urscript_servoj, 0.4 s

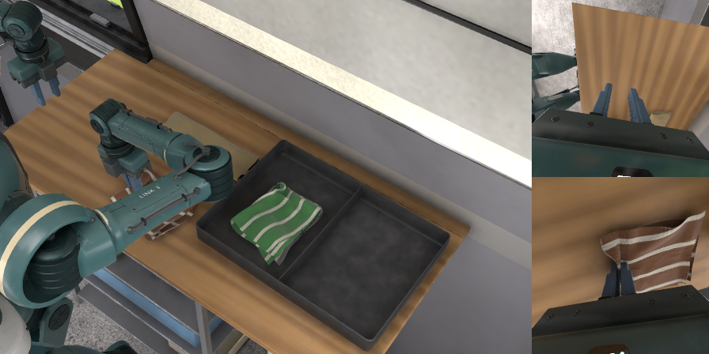R joints 83 15 -101 102 80 -88 89, 380 -32 16, 1 -17 -99, 0 -99 17, 5. L joints 104 56 -98 121 98 -89 -30, 384 212 157, 1 0 -100, 100 -8 1, 30. Torso joints 379. Base. Camera -246 -869 1290, 50 38 -78, 60 -80 0
servoj([1.4509, 0.2585, -1.7710, 1.7766, 1.3958, -1.5396, 1.5511]) # right
rq_move(244) # right
servoj([1.8127, 0.9752, -1.7122, 2.1118, 1.7101, -1.5456, -0.5278]) # left
rq_move(186) # left
set_torso([0.379])
set_base([0.000, 0.000, 0.0000])

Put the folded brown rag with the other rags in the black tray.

servoj([1.4729, 0.3117, -1.7293, 1.8254, 1.4319, -1.5430, 1.5343]) # right
rq_move(255) # right
